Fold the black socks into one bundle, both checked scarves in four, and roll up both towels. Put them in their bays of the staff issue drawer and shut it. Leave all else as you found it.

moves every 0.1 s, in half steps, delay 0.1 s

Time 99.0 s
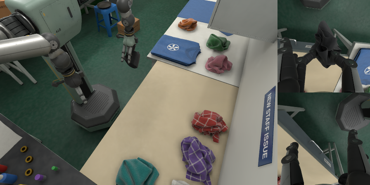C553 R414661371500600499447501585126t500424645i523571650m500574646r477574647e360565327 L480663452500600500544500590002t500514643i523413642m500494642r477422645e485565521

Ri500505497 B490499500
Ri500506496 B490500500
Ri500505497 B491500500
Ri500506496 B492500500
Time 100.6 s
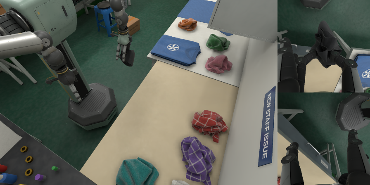C553 R405661375500600500447501585126t500424645i523571650m500574646r477574647e351565331 L471663456500600500544500590002t500514643i523413642m500494642r477422645e476565525

Ri500505497 B491500500
Ri500505497 B490500500
Ri500505497 B490500500
Ri500505497 B490499500
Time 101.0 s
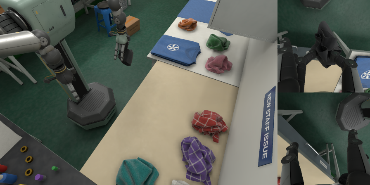C553 R402661377500600500447501585126t500424645i523571650m500574646r477574647e348565333 L468663458500600500544500590002t500514643i523413642m500494642r477422645e472565527

Ri500506496 B490499500
Ri500505497 B490500500
Ri500506496 B490500500
Ri500506496 B491500500
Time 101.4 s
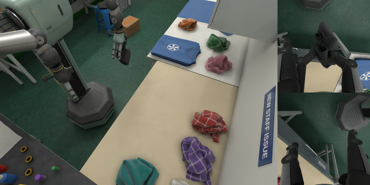C553 R398661379501600500447501585126t500424645i523571650m500574646r477574647e344565335 L464663460500600500544500590002t500514643i523413642m500494642r477422645e468565529

Ri500505497 B492500500
Ri500505497 B492500500
Ri500505497 B493499500
Ri500505497 B495499500
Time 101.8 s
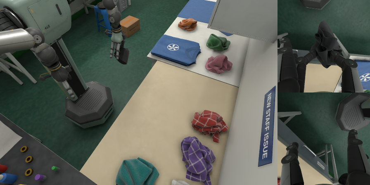C553 R395661380500600499447501585126t500424645i523571650m500574646r477574647e341565336 L461663461500600500544500590002t500514643i523413642m500494642r477422645e465565530

Ri500506496 B496500500
Ri500505497 B497500500
Ri500505497
Ri500505497
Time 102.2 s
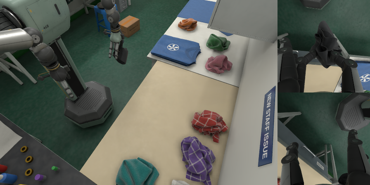C553 R393661381501600500447501585126t500424645i523571650m500574646r477574647e339565337 L459663462500600500544500590002t500514643i523413642m500494642r477422645e463565531

Ri500505497
Ri500506496
Ri500505497
Ri500506496
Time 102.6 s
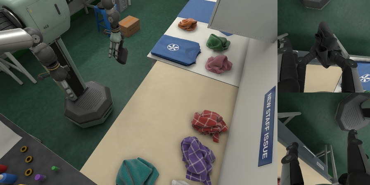C553 R393661381500600500447501585126t500424645i523571650m500574646r477574647e339565337 L459663462500600500544500590002t500514643i523413642m500494642r477422645e463565531

Ri500505497
Ri500506496
Ri500506496
Ri500505497
R499500503500502500500t500502500i500502497m500498500r500498500
R506508503504512500500t500505500i500498497m500495500r500495500
R514516506511522499500t500508500i500494497m500492500r500492500
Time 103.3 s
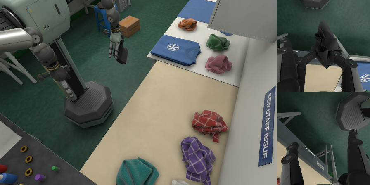C553 R393661381500600500447501585126t500424645i523572649m500573647r477574647e339565337 L459663462500600500544500590002t500514643i523413642m500494642r477422645e463565531

R517522507512528498500t500510500i500492498m500490500r500491500
R519522506512530498500t500511500i500492499m500489500r500490500
R519522506512530498500t500509500i500491500m500489500r500490500
R517520507512530496500t500507500i500491500m500489500r500490500
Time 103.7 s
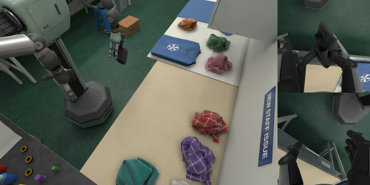C553 R397665382502600508465493593109t500435645i523562647m500561647r477563647e339569336 L459663462500600500544500590002t500514643i523413642m500494642r477422645e463565531

R519520506512530496500t500506500i500490500m500489500r500490500
R519522506512530498500t500506500i500490500m500489500r500490500
R519522506512530498500t500507499i500489499m500489500r500490499
R519522506512530498500t500508499i500489499m500488500r500489499
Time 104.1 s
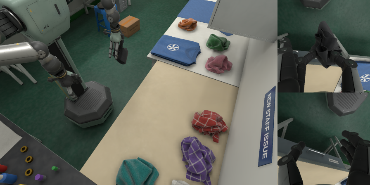C553 R401670384506599516487485598088t500443646i523551647m500548647r477551647e338574335 L459663462500600500544500590002t500514643i523413642m500494642r477422645e463565531

R519522506514530497500t500509499i500489500m500488500r500489500e496516497
R519520506513530495500t500509500i500489500m500488500r500489500
R521520505512530496500t500510500i500489500m500494500r500489500
R518522504512528498500t500510500i500494500m500495500r500494500
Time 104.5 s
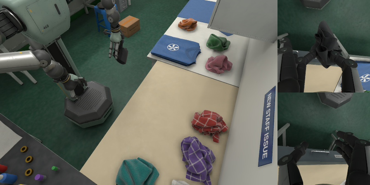C553 R406675385512596523509475597065t500452645i523538647m500535647r477538647e337578334 L459663462500600500544500590002t500514643i523413642m500494642r477422645e463564531

R520522503512528498500t500510500i500495500m500496500r500495500
R521522505512530498500t500510500i500496500r500496500
R521520505512530498500t500511500
R520522503512530496500t500505499i500496499m500496499r500496499
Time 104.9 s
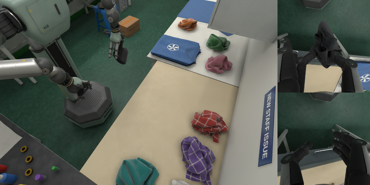C553 R411680386519594529529467590049t500462645i523530647m500529647r477530647e336583333 L459663462500600500544500590002t500514643i523413642m500494642r477422645e463565531

R518522504512530496500t500501500i500499500m500499500r500499500
R519522506512530498500t500502500
R521520505512530498500t500505499i500499500m500498500r500499500
R522522504512530496500t500512497i500495499m500494499r500495499
